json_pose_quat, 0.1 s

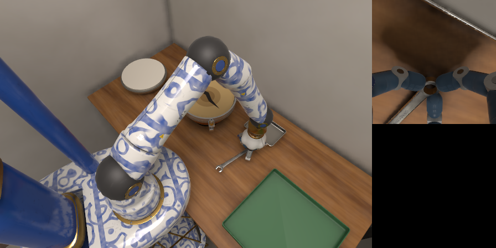R 513 81 771, 2 2 -100, 31 -95 -1, 15, tips 0 -19 132, 12 5 132, -12 8 131. Base. Camera 172 -254 1642, 14 54 -83, 93 -35 -7
{"arm": {"position": [0.513, 0.081, 0.771], "rotation": [0.006, -0.988, -0.156, -0.012], "gripper": 0.015, "thumb": [0.000, -0.019, 0.132], "index": [0.012, 0.005, 0.132], "middle": [-0.012, 0.008, 0.131]}, "base": [0.000, 0.000, 0.000]}

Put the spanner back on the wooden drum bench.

{"arm": {"position": [0.513, 0.081, 0.763], "rotation": [0.006, -0.988, -0.156, -0.013], "gripper": 0.000, "thumb": [0.000, -0.014, 0.129], "index": [0.009, 0.002, 0.130], "middle": [-0.010, 0.004, 0.129]}}
